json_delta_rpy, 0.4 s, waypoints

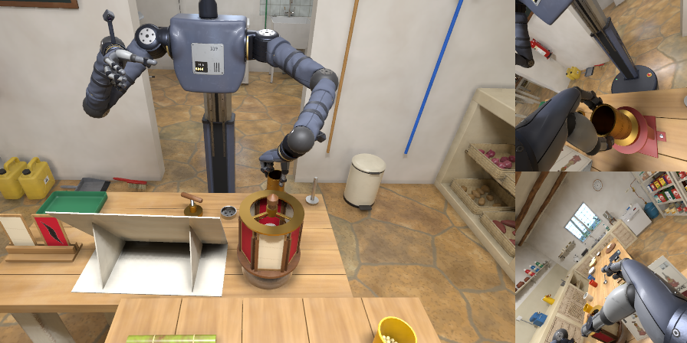R 514 -127 529, 41 91 -9, 91 -41 -2, 96, tips 15 -12 123, 21 106 124, 4 106 125, -13 107 122, -28 104 102. L 530 264 191, 1 -2 -100, 80 60 0, 50, tips 14 -14 124, 24 -81 126, 6 -78 125, -10 -43 56, -22 -42 51. Camera 1346 200 787, -82 1 -57, -1 100 3

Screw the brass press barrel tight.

{"right": {"position": {"x": 0.4, "y": 0.9, "z": 0.0}}, "left": {"position": {"x": -1.5, "y": 6.2, "z": 7.5}, "rotation": {"roll": 0.7, "pitch": 0.3, "yaw": -2.0}, "grip": 0.54, "thumb": {"thumb_x": 0.0, "thumb_y": 1.7, "thumb_z": 0.1}, "index": {"index_x": -0.1, "index_y": -1.9, "index_z": 0.1}, "middle": {"middle_x": -0.2, "middle_y": -1.9, "middle_z": 0.3}, "ring": {"ring_x": -0.1, "ring_y": -0.2, "ring_z": -0.2}, "little": {"little_x": 0.4, "little_y": 0.0, "little_z": -0.1}}}
